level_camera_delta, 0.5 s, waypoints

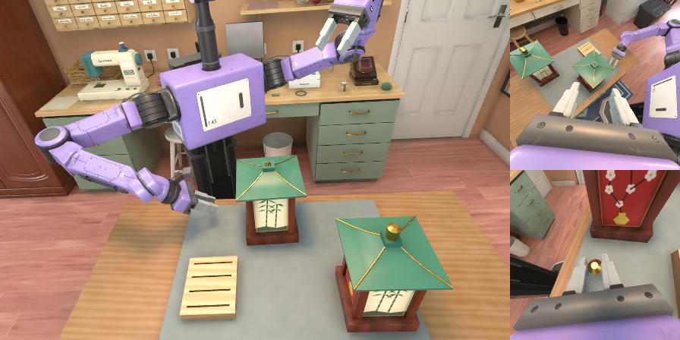R -174 653 685, 72 64 26, 35 0 -94, 26. L 175 244 802, -54 71 -46, -65 0 76, 56. Base. Camera 733, -4 61 79, 100 7 0

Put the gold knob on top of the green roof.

R560324488500543500475 L500500500 B500500500
